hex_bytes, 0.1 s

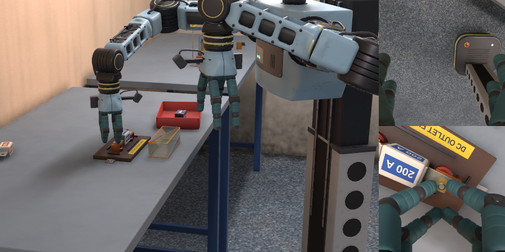R -219 564 1688, 0 100 0, 26 0 -97, 8, tips 18 -12 130, 19 12 130, -19 6 128, -19 -6 129. L 58 360 1235, 0 100 0, -24 0 97, 112, tips 19 66 131, 19 -66 131, -19 -66 131, -19 66 131. Base. Camera 1466, 0 30 95, 100 0 0

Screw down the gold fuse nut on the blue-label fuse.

80080080080E7FE7BCFFF8007E480780082F80E8008118078007F0807800800800800800800000800800800800800800800800800800800800800800800
